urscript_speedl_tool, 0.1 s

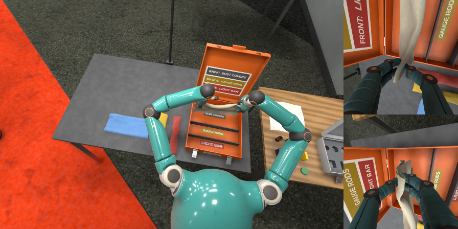R 458 921 545, 6 94 33, -14 34 -93, 0, tips 0 -10 147, 12 6 148, -12 7 147. L 219 922 576, 5 94 33, -14 34 -93, 0, tips 0 8 146, 12 -7 148, -12 -9 147. Base. Camera 1124, 4 89 46, 100 -5 0

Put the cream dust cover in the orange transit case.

speedl(in_tool([0.000, 0.000, 0.000, 0.00, 0.00, 0.00]), a=5) # right
rq_move(255) # right
set_thumb([0.000, 0.000, 0.000]) # right
set_index([0.000, 0.000, 0.000]) # right
set_middle([0.000, 0.000, 0.000]) # right
speedl(in_tool([0.000, 0.000, 0.000, 0.00, 0.00, 0.00]), a=5) # left
rq_move(255) # left
set_thumb([0.000, 0.000, 0.000]) # left
set_index([0.000, 0.000, 0.000]) # left
set_middle([0.000, 0.000, 0.000]) # left
set_base([0.017, -0.052, 0.01])
